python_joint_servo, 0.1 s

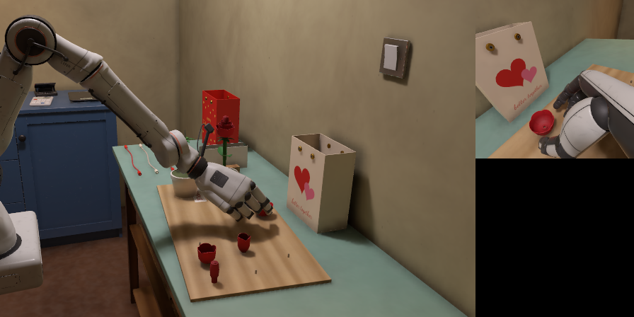R joints 5 21 117 68 -25 18, 752 -103 53, 66 23 -72, 32 -95 -1, 44, tips 21 22 177, 21 112 178, 9 62 106, -14 57 94, -30 55 84. Torso joints 357. Camera 193 -1156 611, 40 85 -33, 91 -42 4
arm.servo_j([0.088, 0.358, 2.045, 1.188, -0.429, 0.322])
arm.gripper.move(0.044)
arm.move_thumb(0.021, 0.022, 0.177)
arm.move_index(0.021, 0.112, 0.178)
arm.move_middle(0.009, 0.062, 0.106)
arm.move_ring(-0.014, 0.057, 0.094)
arm.move_little(-0.030, 0.055, 0.084)
torso.move(0.357)

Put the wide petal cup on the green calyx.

arm.servo_j([0.074, 0.407, 2.001, 1.194, -0.446, 0.336])
arm.gripper.move(0.037)
arm.move_thumb(0.021, 0.028, 0.177)
arm.move_index(0.021, 0.107, 0.178)
arm.move_little(-0.030, 0.056, 0.084)
